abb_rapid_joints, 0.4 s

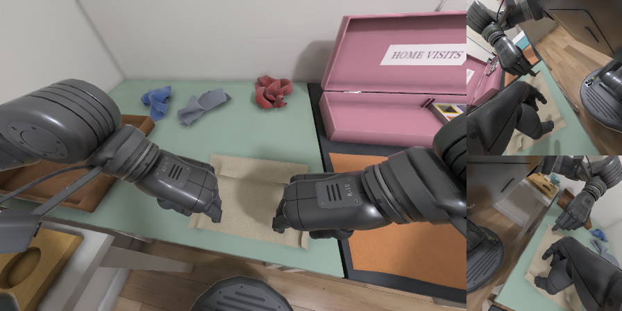R joints 122 49 -78 137 111 -62 0, 336 -57 825, -3 0 -100, 0 100 0, 24, tips 14 20 124, 16 74 126, 6 44 74, -10 40 66, -22 39 59. L joints 122 63 -77 139 119 -65 -12, 335 115 826, -3 0 -100, 0 100 0, 24, tips 14 -20 124, 17 -74 127, 6 -44 74, -10 -40 65, -21 -39 59. Torso joints 75. Base. Head 12 32. Camera 261 18 1116, 59 17 -79, 19 -98 -7
T_ROB_R: MoveAbsJ [121.9,49.3,-78.0,136.9,111.2,-61.6,0.2], vmax, fine, tool0;
T_ROB_R: g_MoveTo 24.0;
T_ROB_R: Set_thumb [14.0,19.8,124.4];
T_ROB_R: Set_index [15.7,74.1,126.3];
T_ROB_R: Set_middle [6.4,43.5,73.8];
T_ROB_R: Set_ring [-9.9,40.3,65.7];
T_ROB_R: Set_little [-21.5,39.4,59.3];
T_ROB_L: MoveAbsJ [121.7,62.9,-77.3,138.6,119.3,-64.7,-12.4], vmax, fine, tool0;
T_ROB_L: g_MoveTo 23.8;
T_ROB_L: Set_thumb [13.7,-20.2,124.0];
T_ROB_L: Set_index [17.0,-74.4,126.5];
T_ROB_L: Set_middle [6.4,-43.6,73.9];
T_ROB_L: Set_ring [-9.6,-39.8,65.1];
T_ROB_L: Set_little [-21.0,-38.9,58.8];
Set_torso [74.6];
Set_base [0.0,0.0,0.0];
Set_head [11.6,31.5];

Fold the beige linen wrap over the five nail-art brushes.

T_ROB_R: MoveAbsJ [121.4,49.3,-78.7,138.7,108.3,-60.2,1.6], vmax, fine, tool0;
T_ROB_R: g_MoveTo 25.8;
T_ROB_R: Set_thumb [15.0,18.8,124.4];
T_ROB_R: Set_index [15.8,74.9,126.7];
T_ROB_R: Set_middle [6.4,43.6,73.5];
T_ROB_R: Set_little [-21.3,39.4,59.4];
T_ROB_L: MoveAbsJ [120.9,63.8,-77.7,140.5,117.0,-63.2,-12.1], vmax, fine, tool0;
T_ROB_L: g_MoveTo 25.1;
T_ROB_L: Set_thumb [14.8,-19.0,123.9];
T_ROB_L: Set_index [14.8,-74.0,125.0];
T_ROB_L: Set_middle [6.4,-43.7,73.8];
T_ROB_L: Set_ring [-10.4,-40.6,65.5];
T_ROB_L: Set_little [-20.9,-38.9,60.0];
Set_base [-0.1,-0.1,0.0];
